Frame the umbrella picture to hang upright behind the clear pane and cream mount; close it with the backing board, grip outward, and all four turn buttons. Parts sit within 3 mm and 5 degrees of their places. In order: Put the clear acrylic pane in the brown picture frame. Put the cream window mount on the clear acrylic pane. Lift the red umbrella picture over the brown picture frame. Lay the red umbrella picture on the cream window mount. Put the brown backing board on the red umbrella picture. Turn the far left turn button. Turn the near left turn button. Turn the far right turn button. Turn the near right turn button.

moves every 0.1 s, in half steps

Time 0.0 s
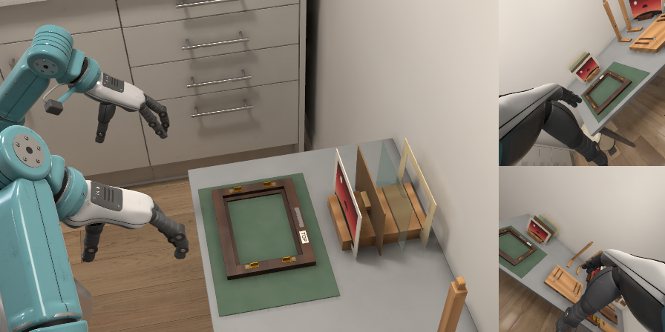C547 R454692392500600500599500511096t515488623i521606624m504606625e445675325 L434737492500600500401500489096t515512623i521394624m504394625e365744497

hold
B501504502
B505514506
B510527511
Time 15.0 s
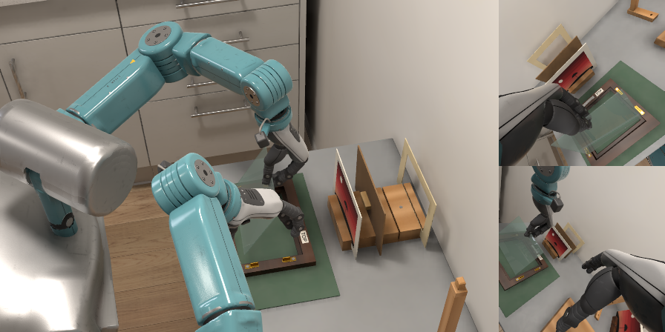C547 R493728422500600500591500542096t515488623i521606624m504606625e487701343 L498759482453588491414452485000t516459625i523448626m505446625e450722533

hold
hold
hold
L501510498502498507500
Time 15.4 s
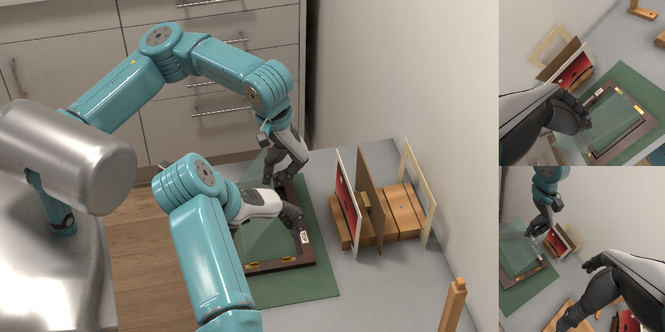C547 R493728422500600500591500542096t515488623i521606624m504606625e487701343 L498759482452587491414451484000t516459625i523448626m505446625e450722533

L499520496507494512500
L499522496509492515500
L499520496507494514500
L499522498503496511500
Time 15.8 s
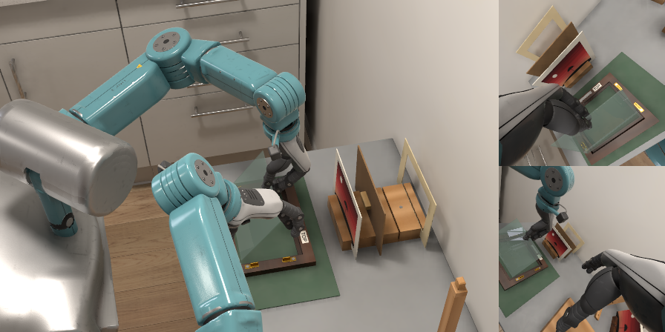C547 R493728422500600500591500542096t515488623i521606624m504606625e487701343 L498764481443582493421443478000t516459625i523448626m505446625e454723530

L501524498
L501514496499500502500
L502504494
L502502494498500499500
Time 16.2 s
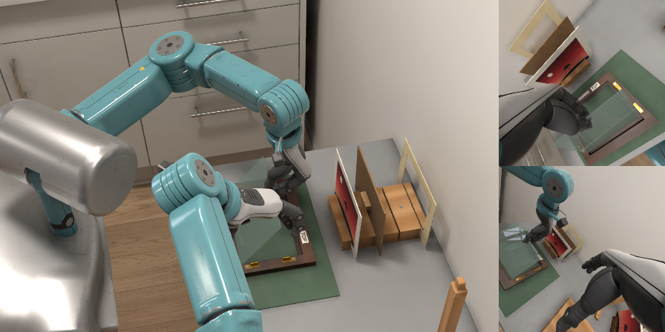C547 R493728422500600500591500542096t515488623i521606624m504606625e487701343 L498766480442581493422442478000t516459625i523448626m505446625e455725529

L501504498496500499500
L499506504494500498500
L498508508494500500500
L500508506
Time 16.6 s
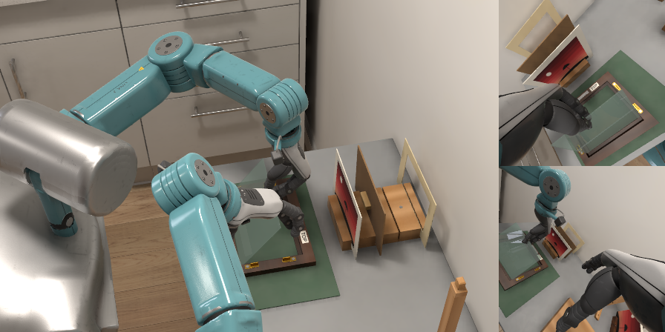C547 R493728422500600500591500542096t515488623i521606624m504606625e487701343 L498768480442581490421441480000t516459625i523448626m505446625e454726530

L501506502498500501500
L498504501499500502500
L494502500
L494502498501500504500
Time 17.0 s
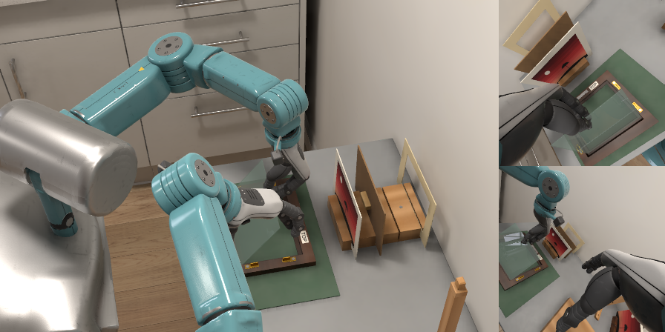C547 R493728422500600500591500542096t515488623i521606624m504606625e487701343 L497769481441580489422441480000t516459625i523448626m505446625e454727531

L496502499
L498502499499500504500t504480492m500506497
hold
L500500500
hold
Lt503485495i498510496m500504498
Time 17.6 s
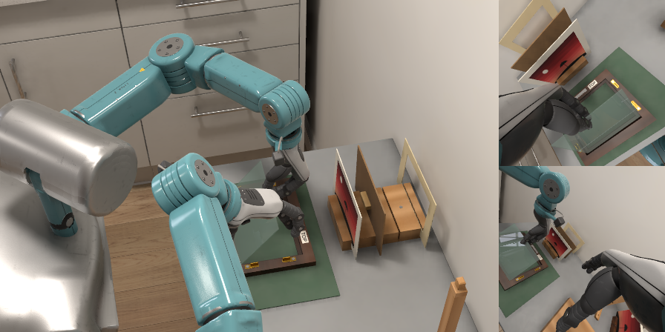C547 R493728422500600500591500542096t515488623i521606624m504606625e487701343 L496769480440579489423439481000t516459625i523448626m505446625e454727531

L500500500501500498500t501495499i499503499m500502500
Lt500501500i500499500m500499500
L500500500501500496500i500499500m500499500
Lt500501499i500498499m500498499
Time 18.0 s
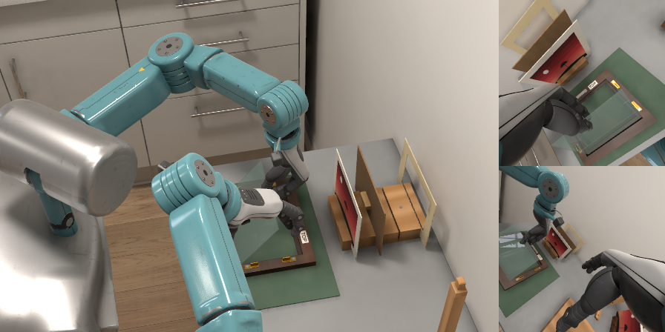C547 R493728422500600500591500542096t515488623i521606624m504606625e487701343 L496769480441580490422440480001t516461625i523446626m505445625e454727531

L506498502499502498500t500502500i500498500m500498500
L514498504497506497500t500506500i500493500m500494500
L517502505495506495500t500510500i500489500m500490501
L519508505497506489500i499492499m500492500
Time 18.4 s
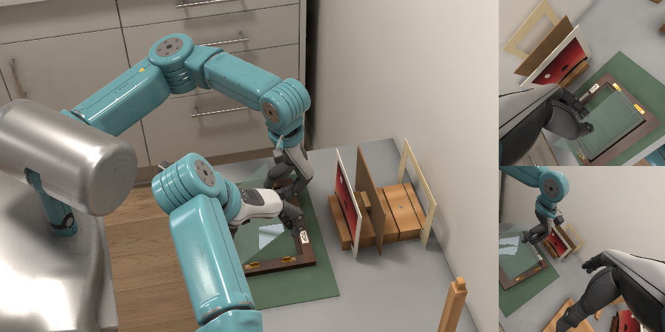C547 R493728422500600500591500542096t515488623i521606624m504606625e487701343 L499769481443582490420442484016t516468625i523438625m505437625e454728531

L519522505500504485500i499495500m500496500
L520536503503502482500t499502500i499499500
L518544503503500482500
L516544502503500482500m499500500e491514512
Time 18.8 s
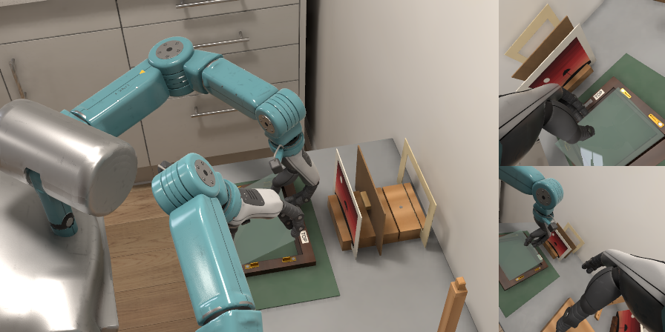C547 R493728422500600500591500542096t515488623i521606624m504606625e487701343 L504777482454588492413453485021t515471625i521435625m505435625e453731533

L510542503502500484500
L506538502502500486500
L504530501503500490500
L502518501502500492500
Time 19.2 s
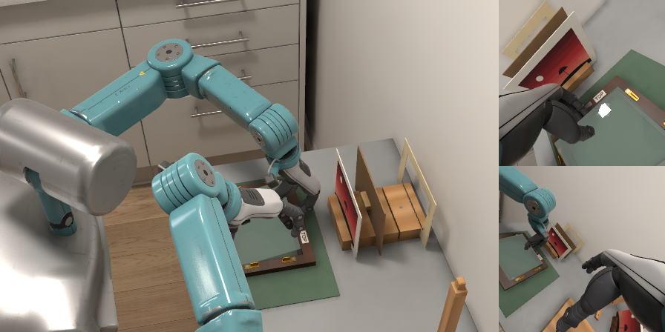C547 R493728422500600500591500542096t515488623i521606624m504606625e487701343 L506785482462592493409461484022t515471625i521435625m504435625e451734535

L506508500
L510502501
L514496502
L512492503
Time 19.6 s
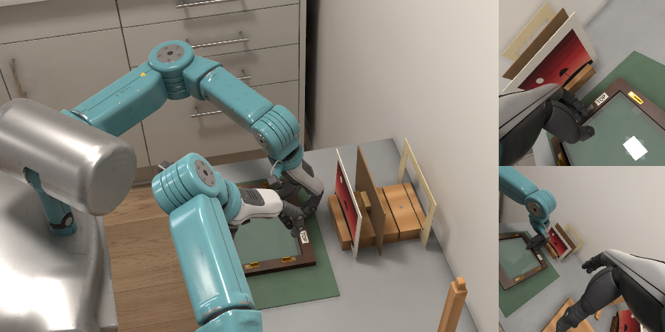C547 R493728422500600500591500542096t515488623i521606624m504606625e487701343 L508785483463593493409462484022t515471625i521435625m504435625e452734535

hold
L502498501
hold
hold
L499468498501500490500t500496500i500503500m500503500
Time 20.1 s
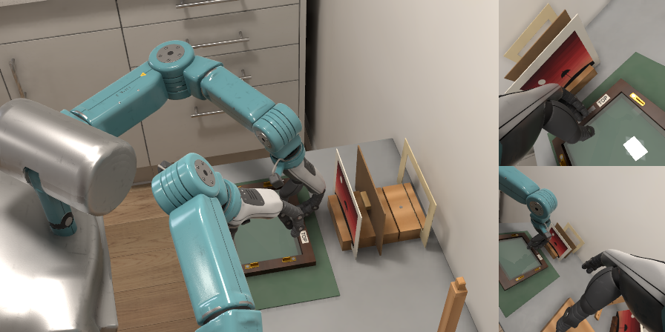C547 R493728422500600500591500542096t515488623i521606624m504606625e487701343 L508784483464593494408463484021t515471625i521435625m504435625e452734534

L497436495503500480500t500496499i500501500m500501500
L497408495505500472500t501490497i499505498m500503499e481452509
L500396494506500469500t500498500i500501500m501500500
L514396493505500464500t500494498i500504499m500502499
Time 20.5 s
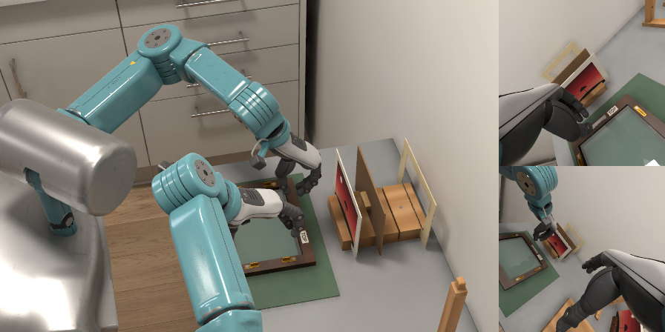C547 R493728422500600500591500542096t515488623i521606624m504606625e487701343 L509764482485599497403484483012t515465624i521439625m504437625e448726536

L534408497506500462500t501490497i500507498m500504499
L562434502507500465500t500503501i500500501m500501501
L588462505507498467500t500501501i500499501m500499501e515490481
L602486506506500470500t499508503i500496502m500499501
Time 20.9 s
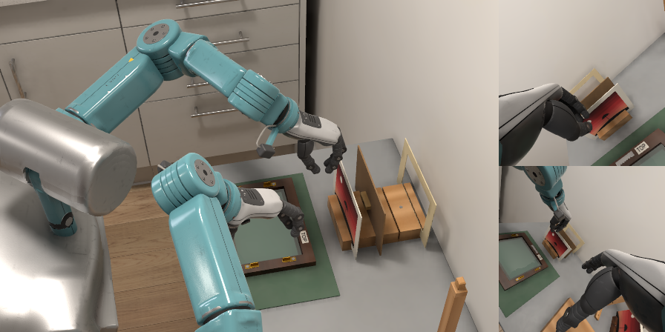C547 R493728422500600500591500542096t515488623i521606624m504606625e487701343 L525751482510599502402510482009t515463624i521440625m504438625e449721534

L607500510505500472500
L609508510505500474500t500504501
L609510510505500474500t500502500e534518466
L607510510505500474500
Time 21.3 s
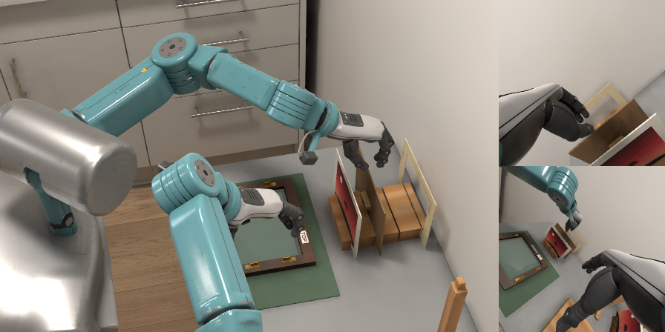C547 R493728422500600500591500542096t515488623i521606624m504606625e487701343 L548752484528596505405528483014t515467625i521439626m504439625e456724527

L603510509505500474500
L587510509504500478500
L564508507502500484500
L536504503501500490500
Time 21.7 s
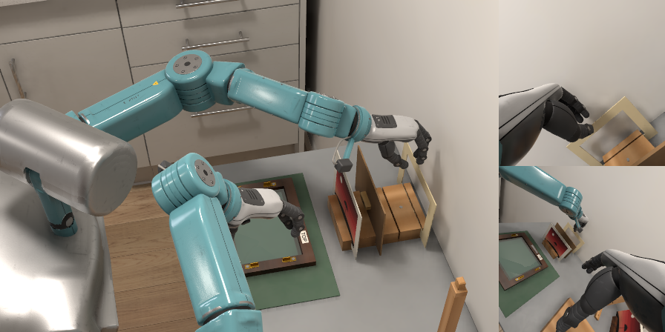C547 R493728422500600500591500542096t515488623i521606624m504606625e487701343 L565753486540592507410540484014t515468625i521439626m504439625e462729519

L518504501
hold
L502502501
hold
hold
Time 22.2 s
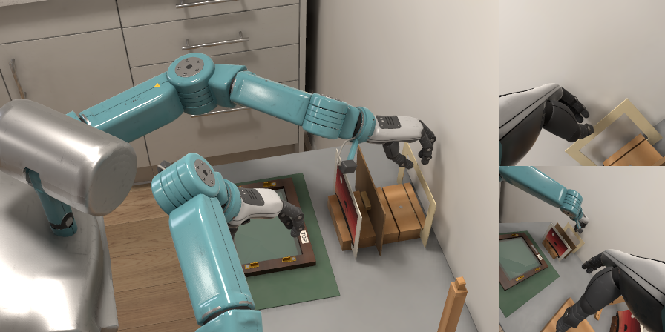C547 R493728422500600500591500542096t515488623i521606624m504606625e487701343 L567753486541591507410541484014t515468625i521439626m504439625e463730518

L506514502
L512528503
L512532503
L506528502t500497500i500504500m500503500e502508499
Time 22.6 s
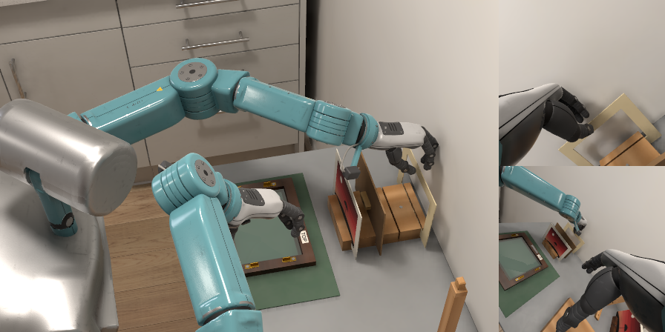C547 R493728422500600500591500542096t515488623i521606624m504606625e487701343 L569759487541591507410541484014t515468625i521439626m504439625e464732517

L502524499t500494500i500506500m500505500
L500522500i500506500m500505500
L500514500t500495500i500507500m500505500
Lt500495500i500506500m500505500
